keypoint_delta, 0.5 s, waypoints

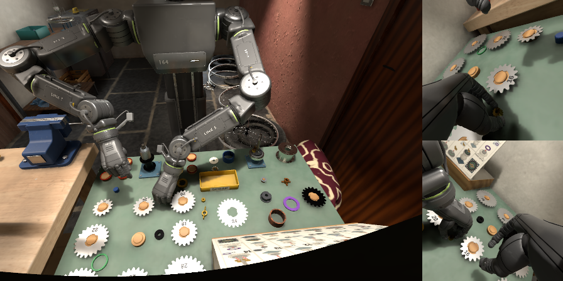R -257 473 387, 12 99 4, 37 -1 -93, 10, tips 13 23 105, 13 55 105, 5 37 62, -9 34 55, -18 33 50. L -171 591 371, -10 99 6, 45 -1 89, 7, tips 12 -25 105, 13 -53 106, 6 -36 63, -8 -34 55, -18 -33 50. Base. Camera 1404, 0 66 75, 100 0 0

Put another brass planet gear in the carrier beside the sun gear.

R500500500499500504502500496t500500500i500500500m500500499r500500499l501500499 L500501501497499493503499505t501490497i502512497m500500498r500500499l500500500 B500500500
